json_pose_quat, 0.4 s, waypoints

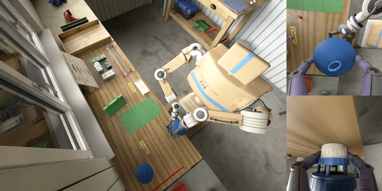R 399 81 23, 42 64 -64, -84 54 0, 59, tips 0 -39 146, 0 37 147. L 403 86 222, -1 0 -100, -99 -13 1, 107, tips 0 63 146, 0 -60 147. Base. Camera 720 77 1168, -23 -33 -92, -84 55 1
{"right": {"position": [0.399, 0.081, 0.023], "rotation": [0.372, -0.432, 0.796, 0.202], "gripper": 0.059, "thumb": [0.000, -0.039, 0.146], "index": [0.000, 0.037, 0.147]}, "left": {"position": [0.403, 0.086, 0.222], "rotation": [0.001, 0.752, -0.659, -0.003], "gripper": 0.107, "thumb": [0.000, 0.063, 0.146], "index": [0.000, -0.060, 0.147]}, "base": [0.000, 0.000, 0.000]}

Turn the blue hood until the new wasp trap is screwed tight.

{"right": {"rotation": [0.372, -0.433, 0.796, 0.202], "gripper": 0.044, "thumb": [0.000, -0.009, 0.137], "index": [0.000, -0.007, 0.130]}, "left": {"rotation": [-0.002, 0.929, -0.371, 0.000], "gripper": 0.123, "thumb": [0.000, 0.070, 0.146], "index": [0.000, -0.069, 0.147]}}
